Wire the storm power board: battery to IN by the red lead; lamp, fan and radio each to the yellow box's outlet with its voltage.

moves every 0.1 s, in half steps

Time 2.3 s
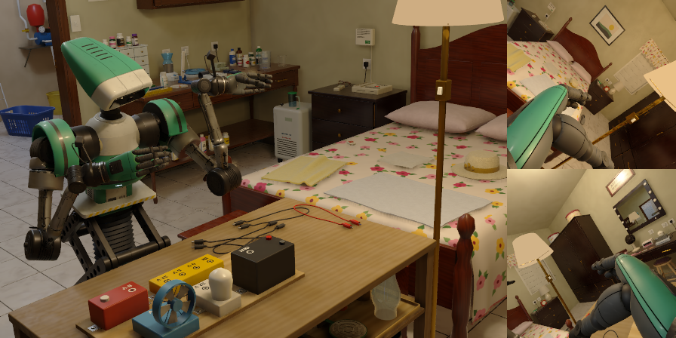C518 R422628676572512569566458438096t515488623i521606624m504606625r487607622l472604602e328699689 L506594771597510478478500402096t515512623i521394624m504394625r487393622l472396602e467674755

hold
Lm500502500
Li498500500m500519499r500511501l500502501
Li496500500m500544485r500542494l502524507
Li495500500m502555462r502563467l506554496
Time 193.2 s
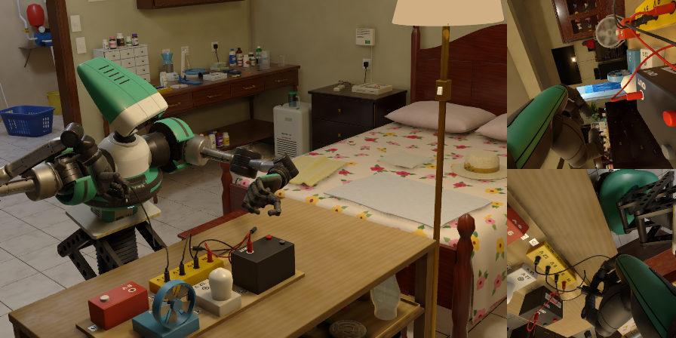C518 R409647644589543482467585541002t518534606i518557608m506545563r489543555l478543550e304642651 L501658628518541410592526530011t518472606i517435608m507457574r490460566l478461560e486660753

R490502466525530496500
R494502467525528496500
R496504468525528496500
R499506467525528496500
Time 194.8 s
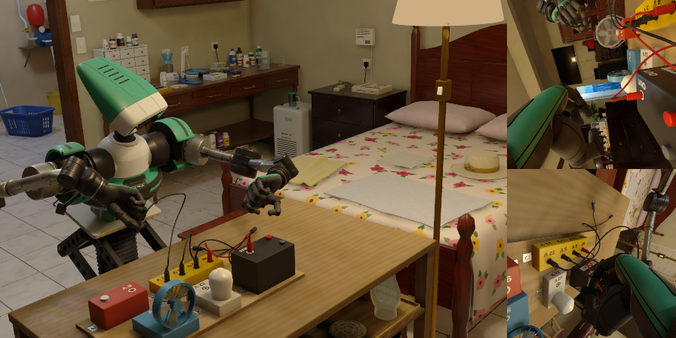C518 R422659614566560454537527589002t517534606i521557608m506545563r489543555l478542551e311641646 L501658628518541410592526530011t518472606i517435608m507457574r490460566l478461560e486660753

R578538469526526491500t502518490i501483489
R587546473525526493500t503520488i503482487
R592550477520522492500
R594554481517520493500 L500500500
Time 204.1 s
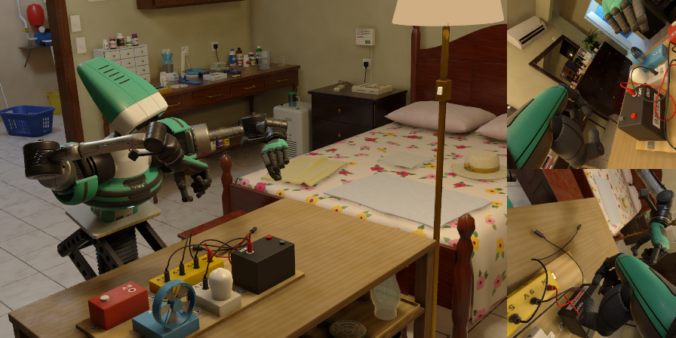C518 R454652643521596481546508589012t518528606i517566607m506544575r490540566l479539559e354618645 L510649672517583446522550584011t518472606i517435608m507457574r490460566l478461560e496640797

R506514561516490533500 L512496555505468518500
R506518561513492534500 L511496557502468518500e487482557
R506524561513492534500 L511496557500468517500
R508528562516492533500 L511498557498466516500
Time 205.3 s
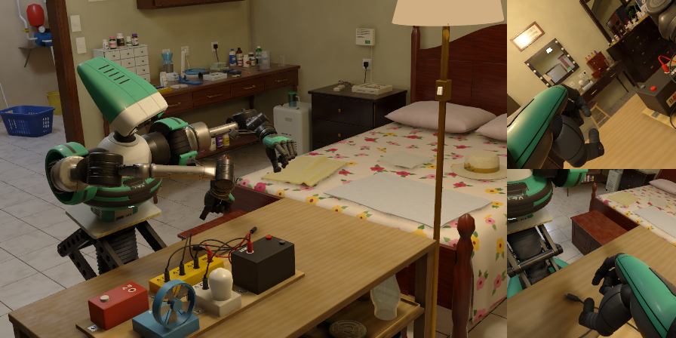C518 R455681681453588509523502597012t518528606i517566607m506544575r490540566l479539559e392630656 L516652700523584451464555576011t518472606i517435608m507457574r490460566l478461560e487643825

R500592534509496521500
R498586523505498513500
R496572512503498507500
R495556507
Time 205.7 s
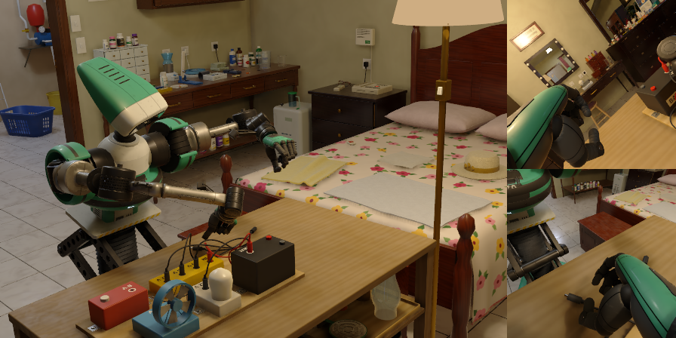C518 R454698685444582511520500598012t518528606i517566607m506544575r490540566l479539559e398642659 L516652700523584451464554576011t518472606i517435608m507457574r490460566l478461560e487643825

R496530502
R499510502
hold
hold
R485506504501502498500e488490486 L500500500
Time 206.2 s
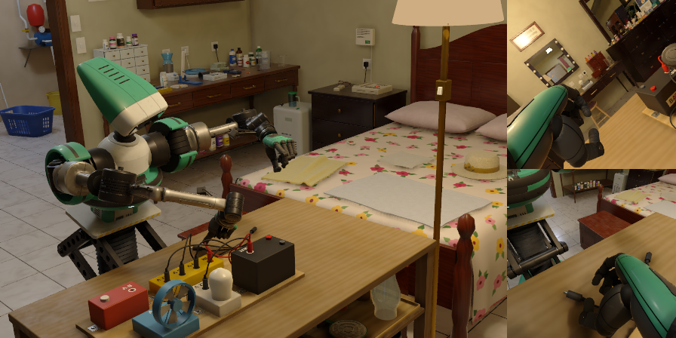C518 R454700686445583511520500598012t518528606i517566607m506544575r490540566l479539559e398643659 L516652700523584451464554576011t518472606i517435608m507457574r490460566l478461560e487643825

R472514505500504500500
R468520507500506500500
R474522506500506500500
R479522505
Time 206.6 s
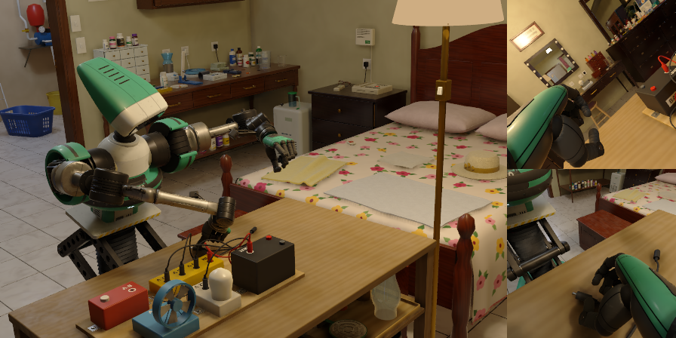C518 R448704687445583513524500597012t518528606i517566607m506544575r490540566l479539559e393642654 L516652700523584451464554576011t518472606i517435608m507457574r490460566l478461560e487643825

R488522504
R494518501
R498514499
R500510500
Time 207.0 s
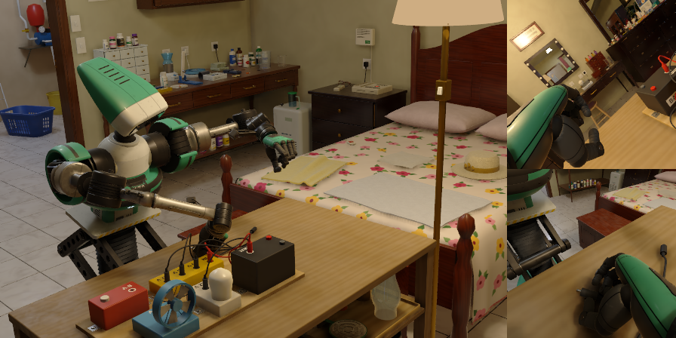C518 R446708688445583513524500597012t518528606i517566607m506544575r490540566l479539559e392643653 L516652700523584451464554576011t518472606i517435608m507457574r490460566l478461560e487643825

R500508500
R500506500
R500506500
hold
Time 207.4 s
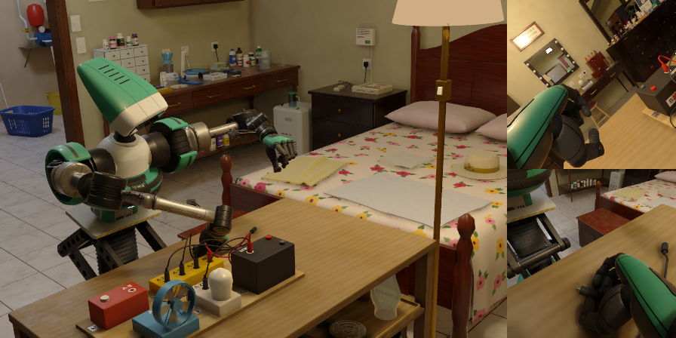C518 R446710688445583514524500597012t518528606i517566607m506544575r490540566l479539559e392644653 L516652700523584451464554576011t518472606i517435608m507457574r490460566l478461560e487643825

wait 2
Rl500501501
hold
R500504500
R500506500i500499501
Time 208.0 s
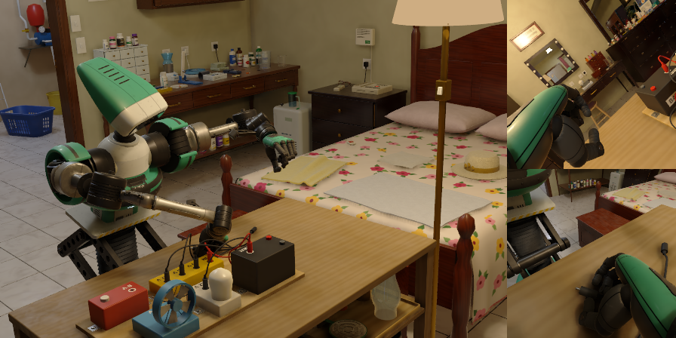C518 R446710688446583514524500597012t518528606i517566607m506544575r490540566l479539560e392644653 L516652700523584451464554576011t518472606i517435608m507457574r490460566l478461560e487643825

R500508500
hold
hold
hold
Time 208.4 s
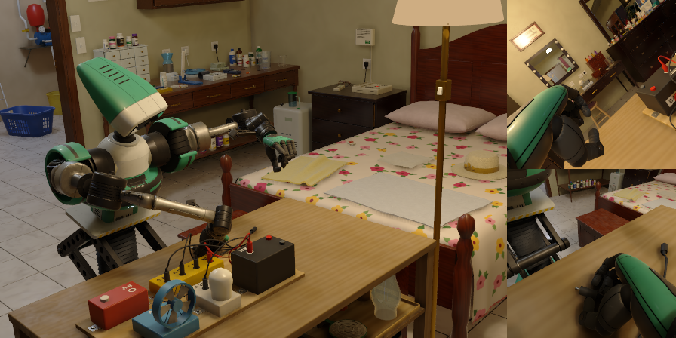C518 R447710688446583514524499597012t518528606i518565607m506544575r490540566l479539560e392644653 L516652700524584451464554576011t518472606i517435608m507457574r490460566l478461560e487643825

Rl500499500
Rt500503501i500497501
Rt500505500i500495500
hold
Ri500495500
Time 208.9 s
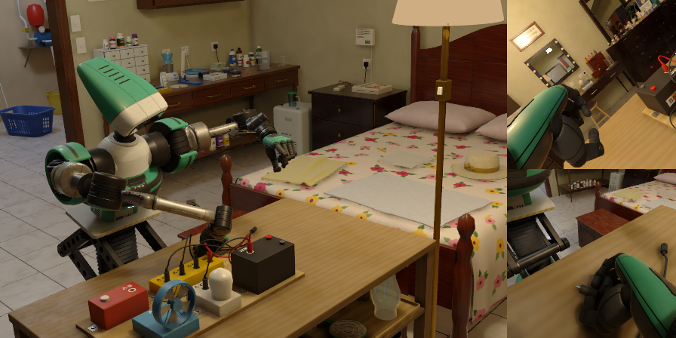C518 R447710688446583514524499597007t518531606i518562607m506544575r490540566l479539560e392645653 L516652700523584451464554576011t518472606i517435608m507457574r490460566l478461560e487643825

Rt499502500i500496500
Rt499499500i500496500
Ri500500501
Rt500506497i501494497m500500498r500500499l500501498
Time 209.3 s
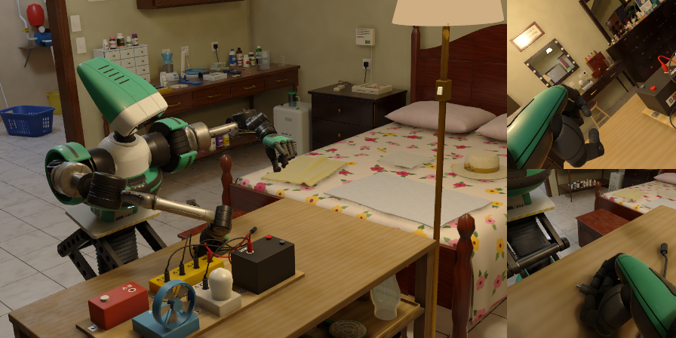C518 R447710688446583514524499597005t518532606i518559608m506544575r490540566l479539560e392644653 L516652700524584451464554576011t518472606i517435608m507457574r490460566l478461560e487643825

Rt501514493i502488493m500500497r500500497l501500497
Rt502519490i503484489m500500497l501500497
R497506498t502517491m500500497r500500497l501501497
Rt502518490i504483489m500500497r500500497l501501497
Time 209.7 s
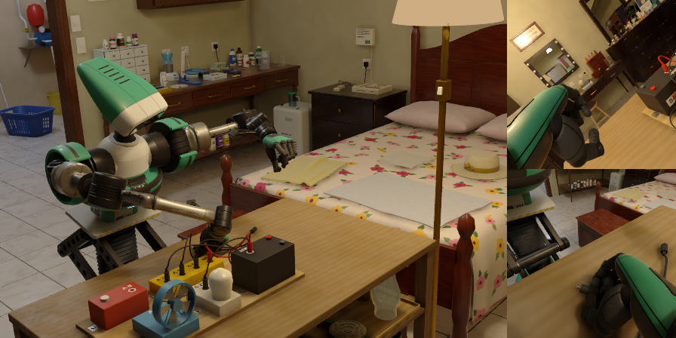C518 R447710688446583514524499597002t518534605i519558607m507544572r490540564l479539557e392644653 L516652700523584451464554576011t518472606i517435608m507457574r490460566l478461560e487643825

Rt502518491i503482489m500500497
R497506498m500500497r500500497l500500498
Rm500500497r500501497l500500498
hold
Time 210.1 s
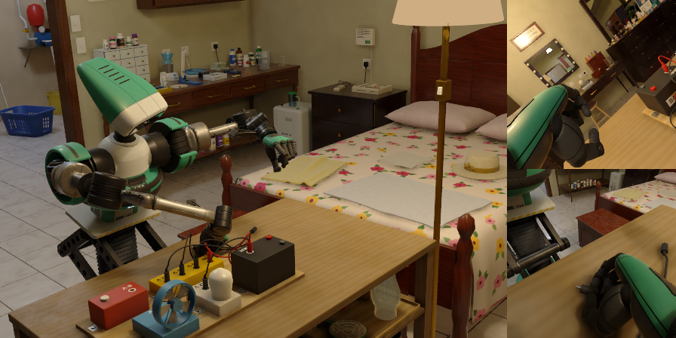C518 R447710688446583514524500597001t517535605i519558607m507544566r490541559l479540553e392644653 L516652700523584451464554576011t518472606i517435608m507457574r490460566l478461560e487643825

Rm500500497r500501497l500501498
R497504498
R497488498t504517490m500500497r500501498
R500468497 L500498497
R506442495t503516491i503484489m500501498r500501499l500501499 L493492490501504496500
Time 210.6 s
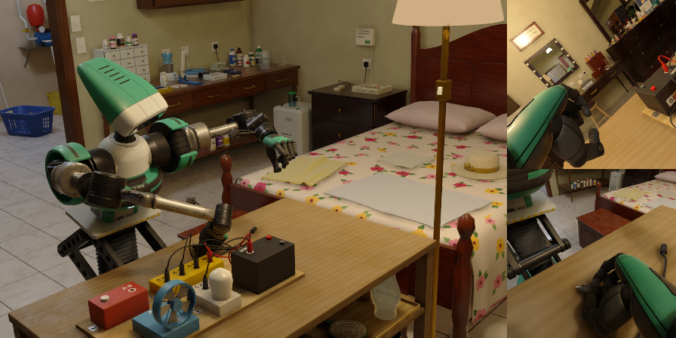C518 R446707687445583513524500597001t518535606i518557608m507544563r490542557l478541552e392643653 L516652700523584451464554576011t518472606i517435608m507457574r490460566l478461560e487643824

R515428489500500497500t502511494i503488492r500501499 L483486478501510488500
R523416475499500492500t501507497i501492495m500501499l500501499 L474486467502514484500
R529410462499498487500r500501499 L470490459502518480500
R530410448498498482500 L466492451503522475500
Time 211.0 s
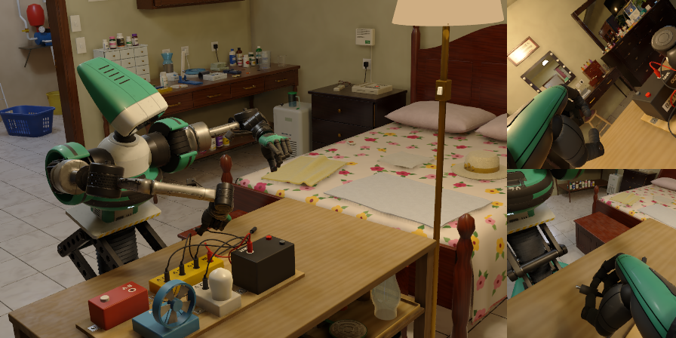C518 R450693684449585513524500597002t518534606i518557608m507545562r490542556l478542551e392636654 L513649695527582450475556579011t518472606i517435608m507457574r490460566l478461560e489641820

R527412438497496476500t502508496i502491495 L463494445502524472500e516480460
R522414427495496472500 L460494442502524472500e513480458
R515420423495496469500m500500501 L460494442501524471500e511482456
R507428417497494466500t501510495i502489493 L460498442502524472500
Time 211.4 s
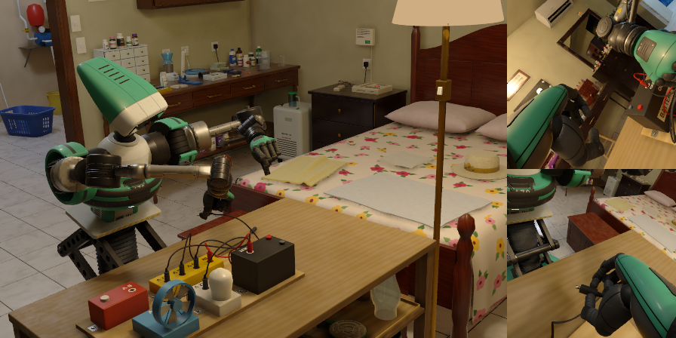C518 R457675670465593510522498598002t518534606i519557608m507546562r490543555l478542551e390630655 L505648683534578447500557582011t518472606i517435608m507457574r490460566l478461560e492637811

R502432411497494463500t501510496 L460496442502524472500
R495440411495494462500t501508497i501491495 L460496442502524472500
R488448413494496464500 L459496444502524472500
R483456417494496464500t502507497i502492495 L460498442502526472500
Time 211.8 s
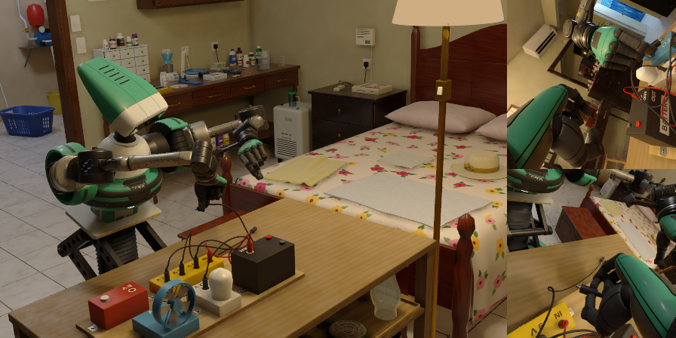C518 R458662651491599507517495598002t518534606i518557608m507546563r490543555l478542551e386627653 L498647671539571442525552581011t518472606i517435608m507457574r490460566l478461560e494634800

R477462418495494462500 L462498443501526471500e499476443
R473466417493494461500 L462500443502524472500e495470448
R469472419493496461500 L460498442502524472500
R462480422495496462500 L460500442502524472500
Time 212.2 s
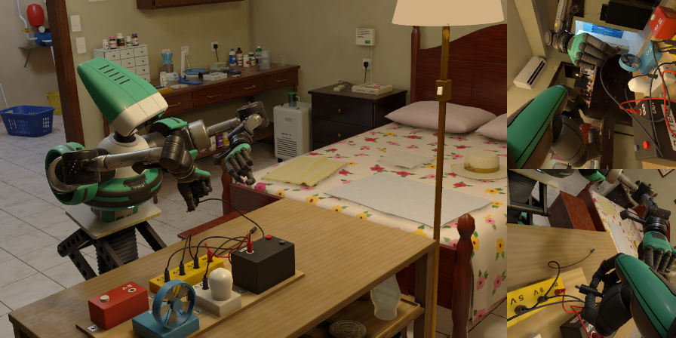C518 R453654632522598502512495599003t518534606i519557608m507546563r490543555l478542551e376626648 L489646657542564435552541575011t518472606i517435608m507457574r490460566l478461560e493628788

R458486424495494462500 L460498442501524471500
R454494426495494462500 L460500442502524472500
R450498428495494462500e436514477 L462502443502524472500
R444506431495496462500e431518476 L463502442502524472500
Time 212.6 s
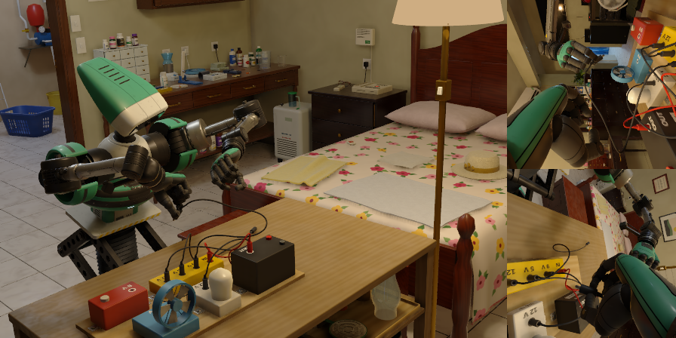C518 R446652618544590501507496600003t518534606i519557608m507546563r490543555l478542551e364629642 L482646646543557430569529566011t518472606i517435608m507457574r490460566l478461560e491625776

R440512433495496462500e428526481 L463500442502526472500
R431526434495494462500 L462500443501526471500
R426538438496494460500 L463502445501524471500
R424556449497494463500t501508496i501490494 L464504443502524472500
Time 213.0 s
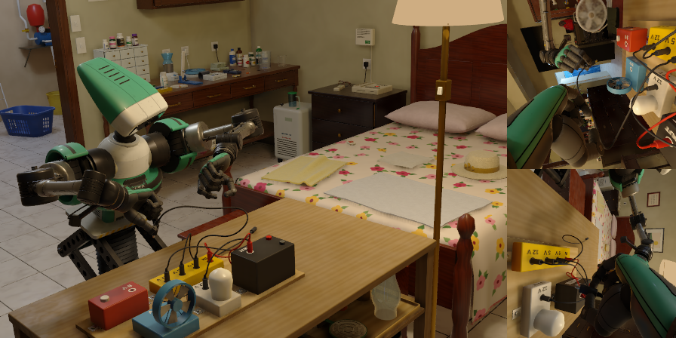C518 R432656602570571500502498600003t519534606i519557608m507546563r490543555l478542551e348636638 L473646632540550423586510551011t518472606i517435608m507457574r490460566l478461560e488630762

R425566457498496469500t501507497i501491495 L463502442502524472500
R438574471497496476500 L464504443501524471500
R453574484499498484500 L463504445501524471500e460510432
R469564495499498492500 L465506446502524472500
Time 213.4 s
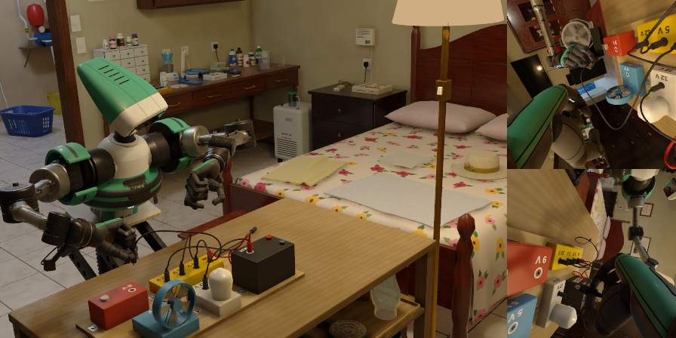C518 R419671596582557500500500600003t518534606i519557608m507546563r490543555l478542551e336645637 L465647619535544417593491535011t518472606i517435608m507457574r490460566l478461560e482635747

R483552500 L468506448502524472500
R492530501 L472510453501520474500
R499510502 L474510460501518478500
L479512471500514483500
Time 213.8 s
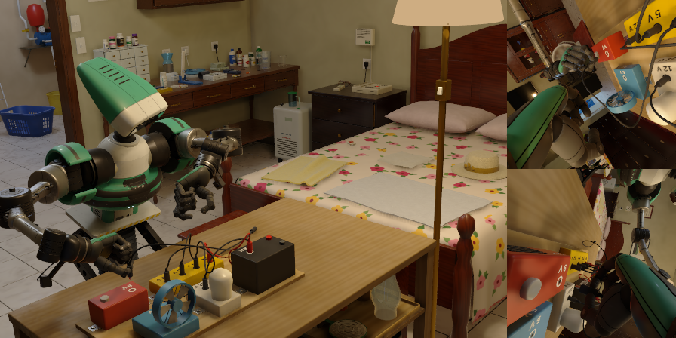C518 R417678596583556500499500600003t518534606i519557608m507546563r490543555l478542551e333648638 L459649609529540413594473520011t518472606i517435608m507457574r490460566l478461560e471637735

L485514480501510488500
L494510488
hold
hold
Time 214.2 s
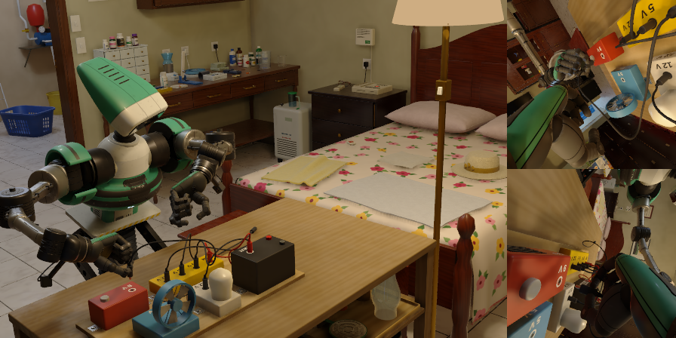C518 R417678596583556501499500600003t518534606i519557608m507546563r490543555l478542551e334648638 L457651606527539412594468515011t518472606i517435608m507457574r490460566l478461560e467638731

hold
hold
hold
hold
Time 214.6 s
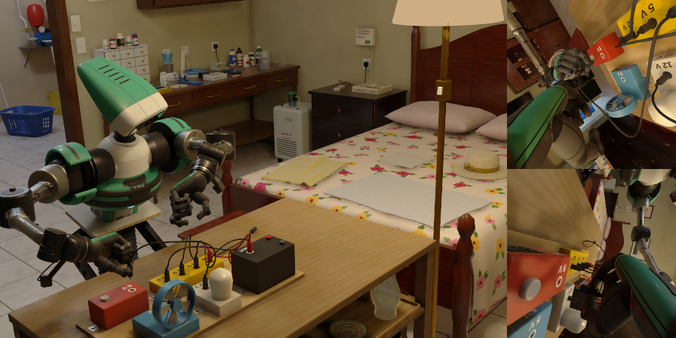C518 R417678596583556501499500600003t518534606i519557608m507546563r490543555l478542551e334648638 L457651606527539412594468515011t518472606i517435608m507457574r490460566l478461560e467638731

hold
hold
R499506502499500494500
R499512502495500489500
R499522502495500489500
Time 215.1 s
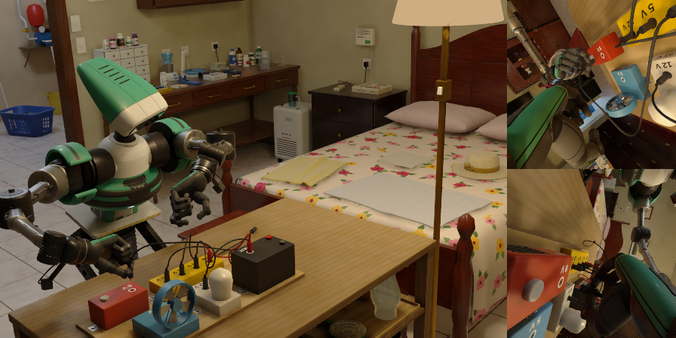C518 R417679596585553500499501600003t518534606i519557608m507546563r490543555l478542551e332649638 L457651606527539412594468515011t518472606i517435608m507457574r490460566l478461560e467638731

R499526502499500492500
R499524502
R500514500
R500506500
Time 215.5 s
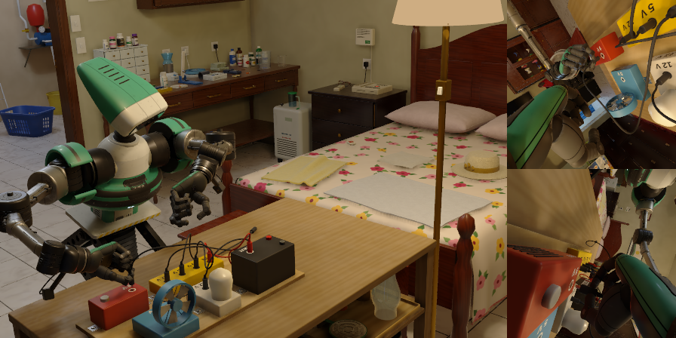C518 R417683596587550500499502600003t518534606i519557608m507546563r490543555l478542551e331651638 L457651606527539412594468515011t518472606i517435608m507457574r490460566l478461560e467638731

hold
hold
hold
R500500500
R500502500
